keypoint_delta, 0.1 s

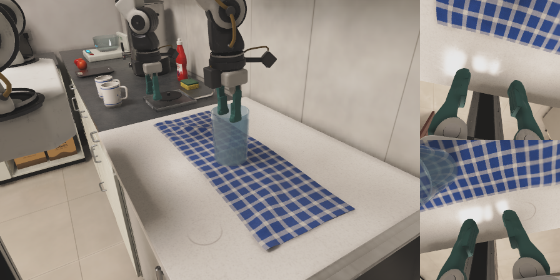R 29 231 562, 2 100 2, 49 0 -87, 32. L -177 267 819, 0 100 0, 48 0 -88, 48. Camera 430, -2 47 88, 100 5 0

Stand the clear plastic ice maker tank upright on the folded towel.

R492497468497500497497500497 L500500500499500500499500500
